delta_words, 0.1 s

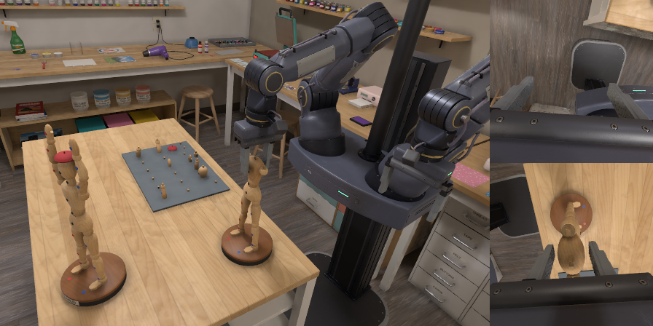R 56 431 697, 0 100 0, -86 0 -51, 50. L 401 441 603, 0 100 0, -60 0 80, 110. Base. Camera 707, 4 52 85, 100 -7 0

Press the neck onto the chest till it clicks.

R left 2 up 18 away 2 tipaway 0 close 15 L right 0 tipaway 0 B500500500
